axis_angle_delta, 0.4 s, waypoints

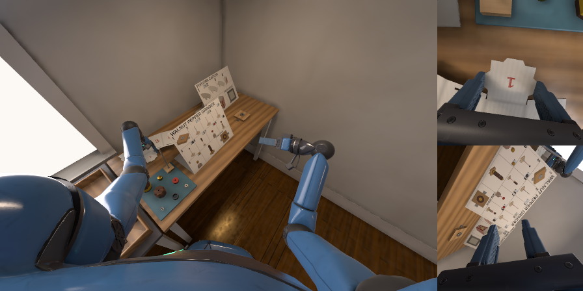R 583 -114 294, 40 83 -39, -54 56 63, 40. L 546 536 64, -4 -11 -99, -80 60 -3, 83. Base. Camera 105 14 806, 62 12 -77, 18 -98 0

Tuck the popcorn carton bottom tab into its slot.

right position: 2.3 -4.5 8.2; rotation: 0.74 -0.63 0.24 27.2
left position: 6.7 -4.6 11.6; rotation: 0.14 -0.99 -0.02 13.3; gripper: 7.4
base: 0.0 0.0 0.0
